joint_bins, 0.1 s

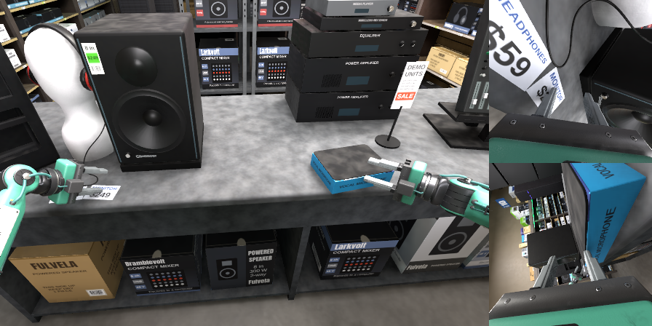R joints 51 68 -68 80 3 38 -18, 696 -416 82, 68 73 -9, -11 -3 -99, 50. L joints 35 34 -10 78 -113 64 52, 773 370 36, 65 -49 -58, 46 -35 82, 50. Torso joints 557. Camera 141 -8 561, 79 -7 -61, -9 -100 0

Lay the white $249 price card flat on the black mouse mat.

128 128 128 129 128 127 128 116 128 128 128 128 128 128 128 116 128
